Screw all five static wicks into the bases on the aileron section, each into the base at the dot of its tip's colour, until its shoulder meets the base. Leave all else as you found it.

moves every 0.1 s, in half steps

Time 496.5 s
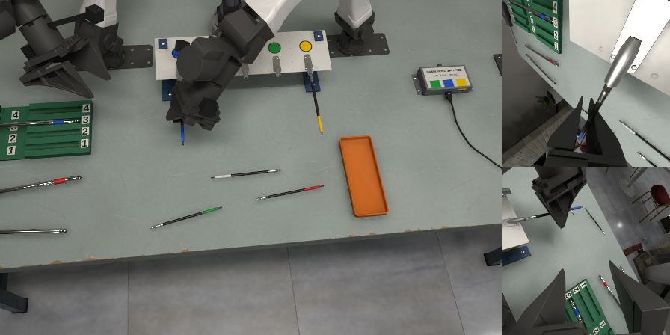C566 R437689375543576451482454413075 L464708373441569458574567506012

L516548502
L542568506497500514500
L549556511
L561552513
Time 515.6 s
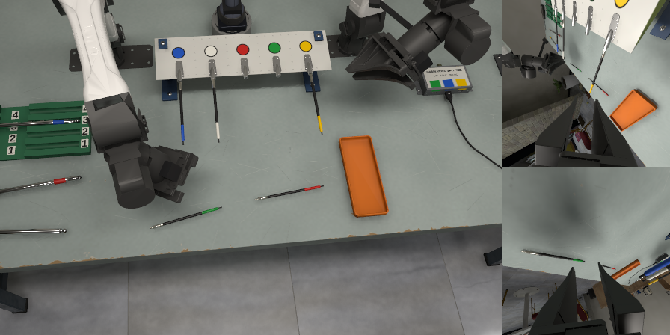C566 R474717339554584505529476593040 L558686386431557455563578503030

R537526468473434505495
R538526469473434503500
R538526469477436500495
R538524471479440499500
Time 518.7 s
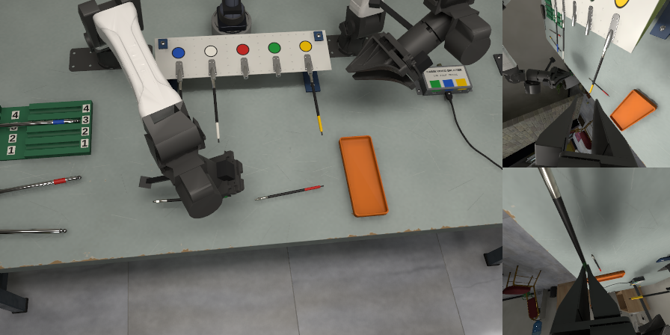C566 R497714333555583507496495600005 L558686386431557455563578503030

R550392513514566490500
R552400516515566488500
R551410518516566484500
R555430526519564481500
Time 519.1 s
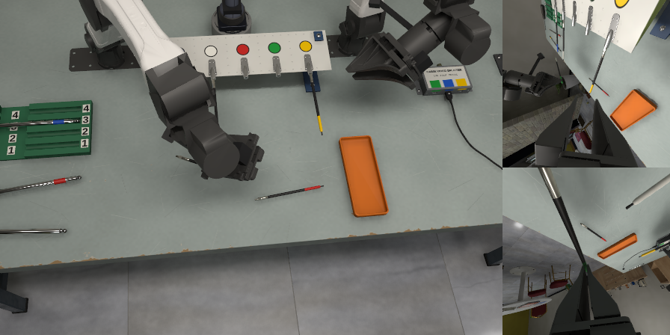C566 R506697336561578490537483591005 L558686386431557455563578503030

R560448529521562476500
R558474533523558472500
R555490536525554466500
R548506538528550463500
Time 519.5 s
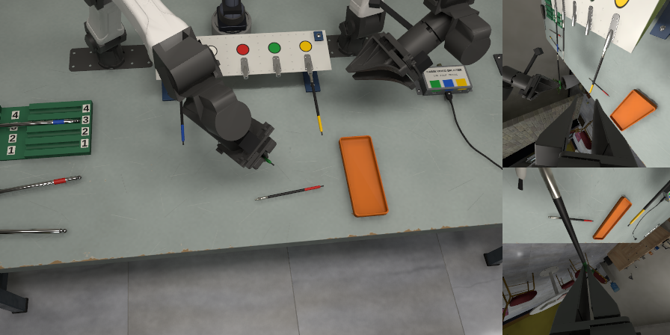C566 R517692342569568477562461568005 L558686386431557455563578503030

R542516538531546460500
R536526536534544457500
R532532535535542455500
R528536535535540455500
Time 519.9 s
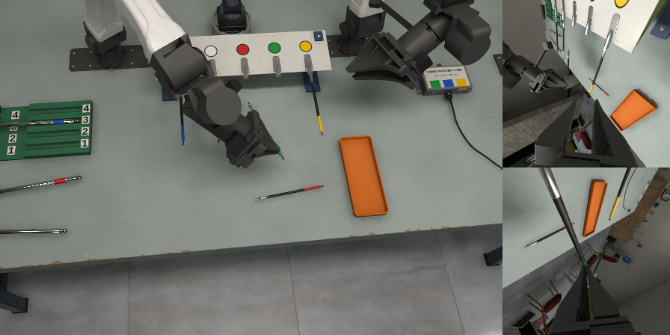C566 R524697349579554469562431538005 L558686386431557455563578503030

R527536537534538457500
R525536538532536458500
R523532538528534461500
R514520539521524471500
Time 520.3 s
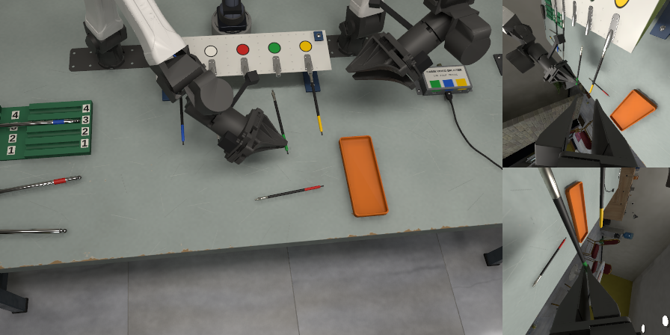C566 R528704356582540460547412510005 L558686386431557455563578503030

R506510538512514483500
R501502528
hold
hold
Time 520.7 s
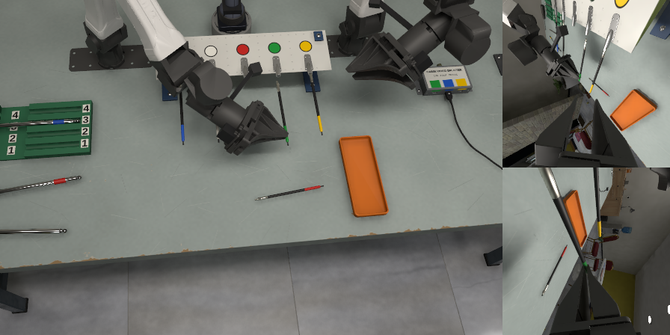C566 R528705360583538458543410505005 L558686386431557455563578503030

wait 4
R502494501500502500500
R502492505500504500500
R502494507
R501496509
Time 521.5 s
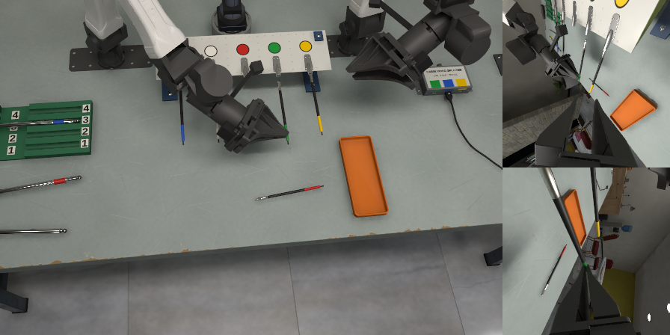C566 R529704361582538457544410504005 L558686386431557455563578503030

R499498508
R499500508
R499500508
R499500508
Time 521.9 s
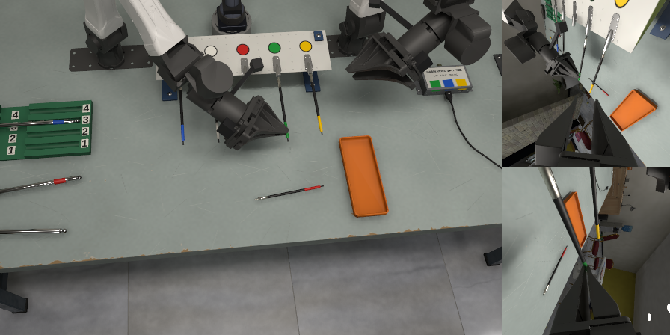C566 R529704363582538457544410504005 L558686386431557455563578503030

R499500508
R499500508
R500500506
hold
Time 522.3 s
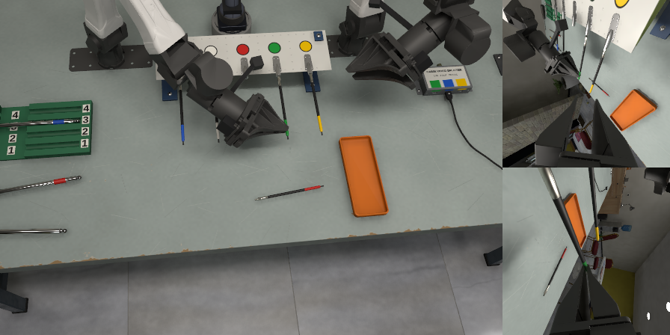C566 R529704364582537456543410504005 L558686386431557455563578503030

hold
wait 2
R499502502498500516500
R500502500497500533500
R500502500496500543500
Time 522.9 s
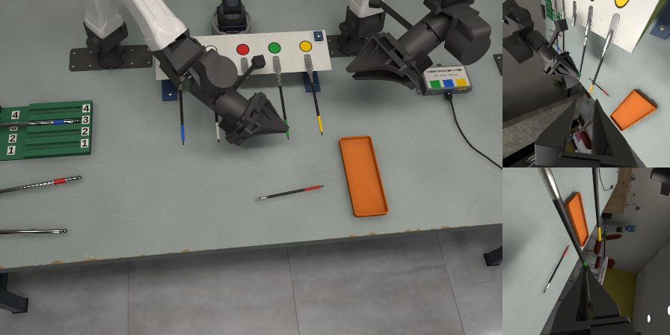C566 R529704364578544456551414505005 L558686386431557455563578503030

R499502502495500545500
R497500501495500545500
R499500502496500543510
R499500502496500528508
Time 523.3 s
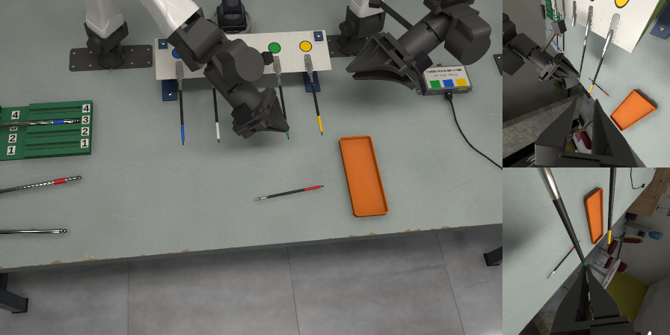C566 R529704364563563454573432508009 L558686386431557455563578503030

hold
hold
R501500504501498503500
R500502525508494507500
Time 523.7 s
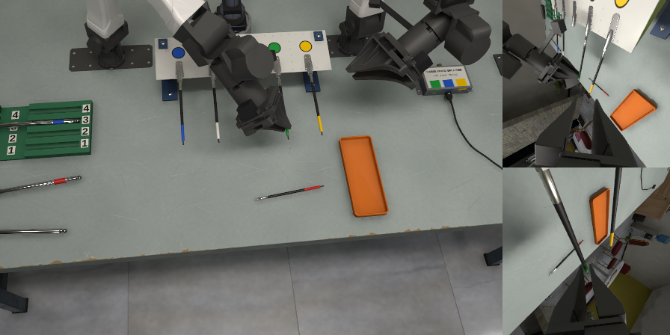C566 R529704364560566454577437509013 L558686386431557455563578503030

R497504550515488512500
R494506570523484514500
R488512570523482514500
R467540552516488510500
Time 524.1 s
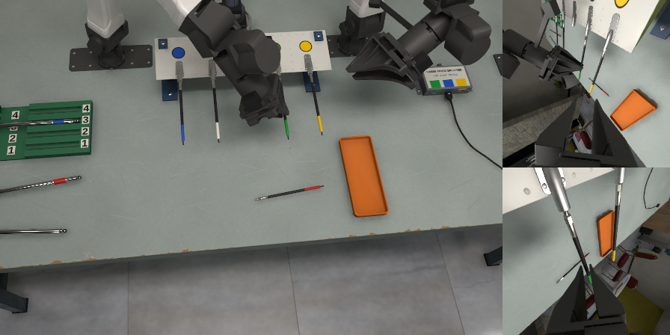C566 R528705375557575468581442509013 L558686386431557455563578503030

R450568527
R453578520
R459582521
R462584523
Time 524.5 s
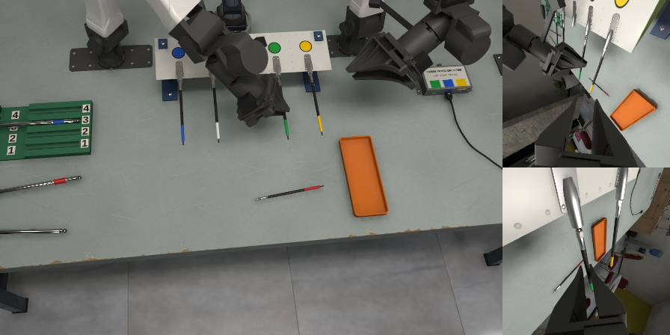C566 R528709376567567468573433512013 L558686386431557455563578503030

R462586523
R460588522
R466582520
R486550516
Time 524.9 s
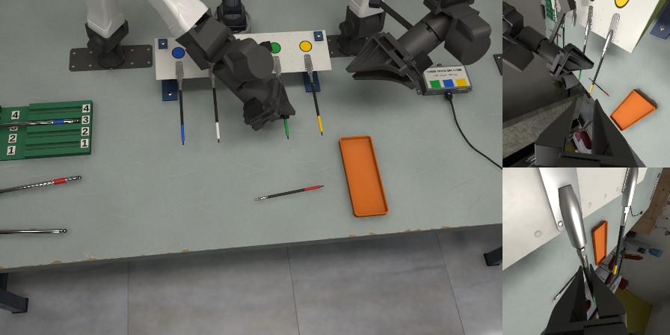C566 R532713377568567469572432511013 L558686386431557455563578503030

R510510514
R536472513
R556442505
R546436501
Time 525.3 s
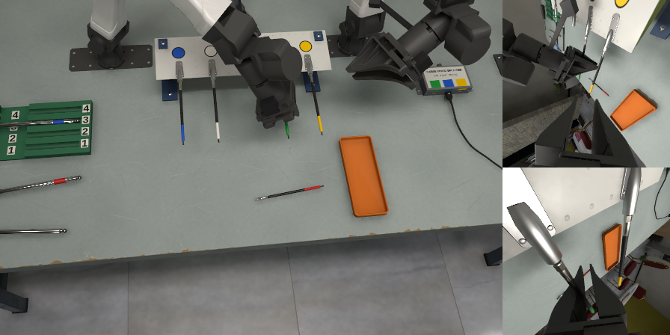C566 R534713378550582471586450507014 L558686386431557455563578503030

R545424499
R546418497
R546418497
R544416496
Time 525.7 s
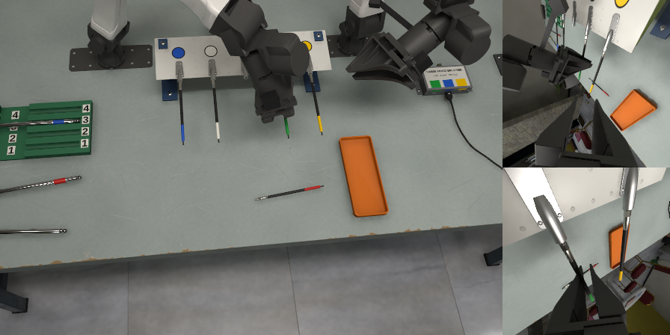C566 R531708378544585471590457508013 L558686386431557455563578503030

R538424494
R518460498
R492500499
R463536502
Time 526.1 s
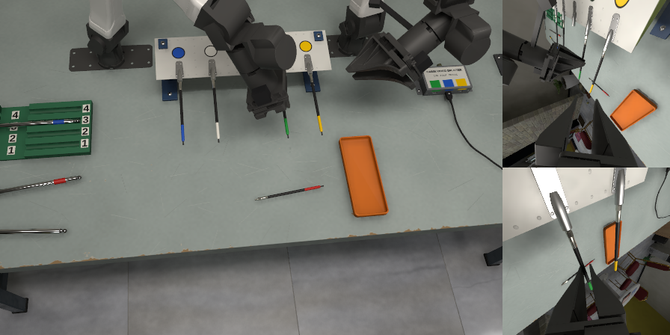C566 R528705378552581471585448508013 L558686386431557455563578503030

R442562503
R449568506
R456576510
R463584510
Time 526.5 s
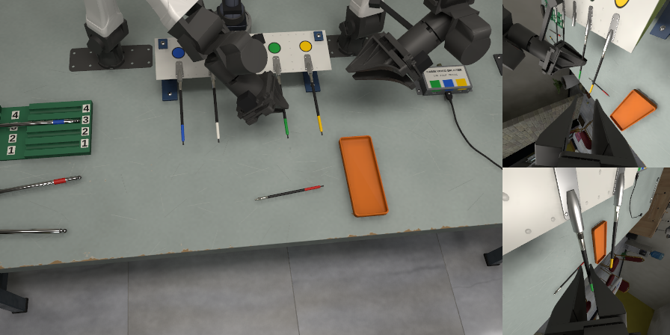C566 R528708377568568471573432512013 L558686386431557455563578503030

R464588511
R463590510
R465584509
R485552505
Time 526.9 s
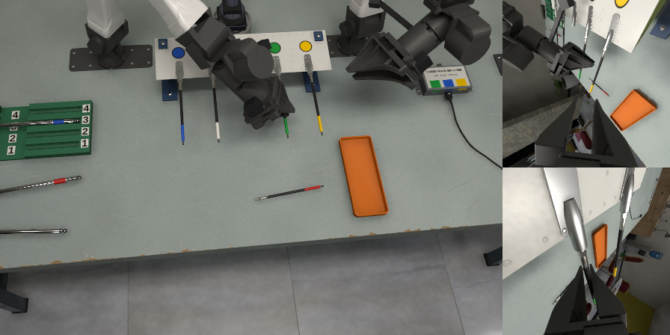C566 R532713378568567471572431511013 L558686386431557455563578503030

R509512503
R535474502
R557442501
R548436496
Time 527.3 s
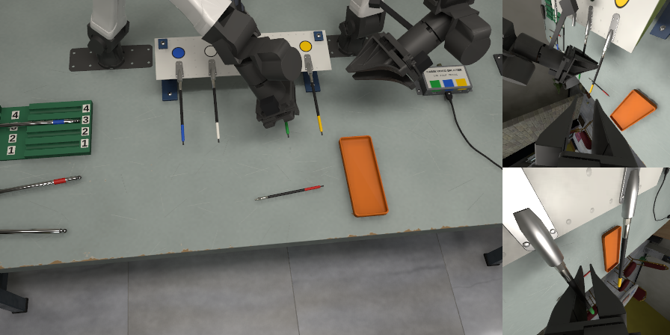C566 R534713379550582473586450507014 L558686386431557455563578503030

R547424493
R547418493
R548416491
R544416488
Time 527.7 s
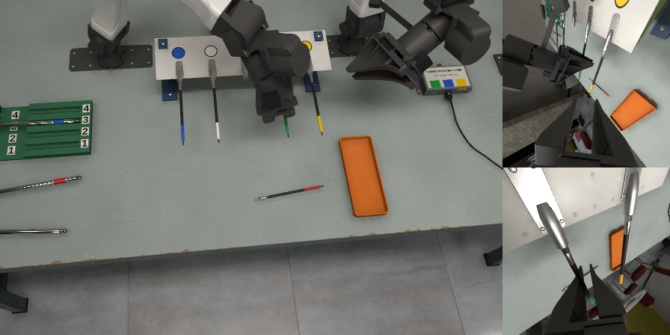C566 R531709379544586473590457508013 L558686386431557455563578503030

R538422488
R516454491
R494488494495500465487
R493500495
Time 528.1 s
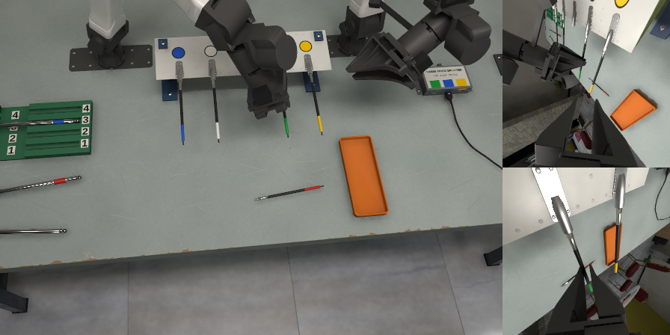C566 R528705378552581472585448509011 L558686386431557455563578503030

R496502499
hold
R500500500499500502500
R500500500500500513500
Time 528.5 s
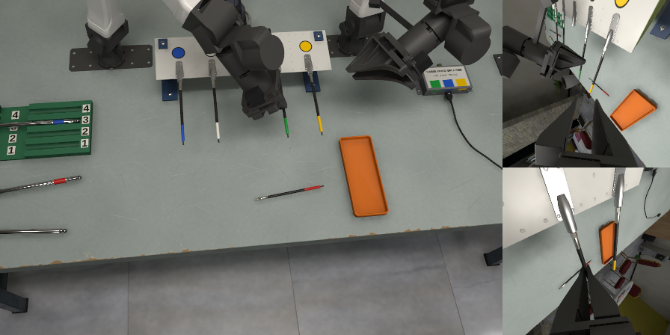C566 R528706378557577472582443509005 L558686386431557455563578503030

R498498499498500523500
R496498499496502528500
R497498497496502528510
R499498497497500520507
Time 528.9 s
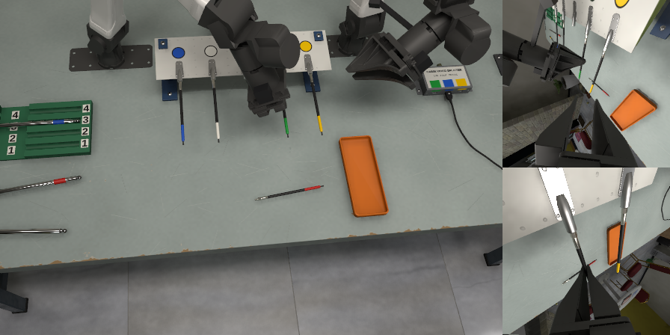C566 R527706378543585470590458510007 L558686386431557455563578503030

hold
hold
hold
hold
R486478486497490501500
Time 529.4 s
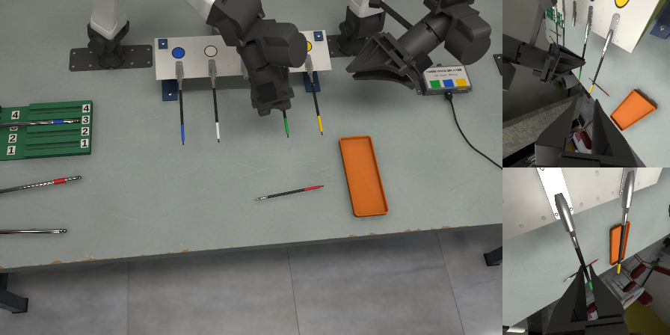C566 R527705378540587470592461510012 L558686386431557455563578503030

R475460470493476502503
R472462452489458502500
R475480438483442505500
R480496431482434504500
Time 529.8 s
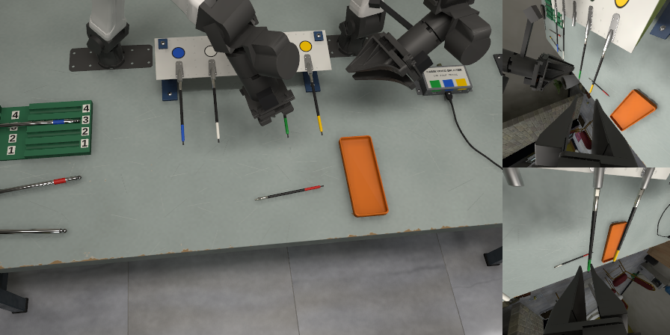C566 R523700369546585476585465539015 L558686386431557455563578503030

R483502426480430503504
R492506427480430503500
R501508430480430503503
R516512436479432505500
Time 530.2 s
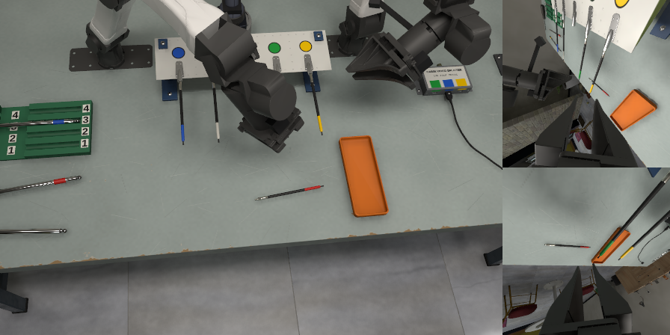C566 R522701355553584487559475577022 L558686386431557455563578503030

R529516440481432506503
R536530447482430504500
R534548457482430504503
R527570465482430504500
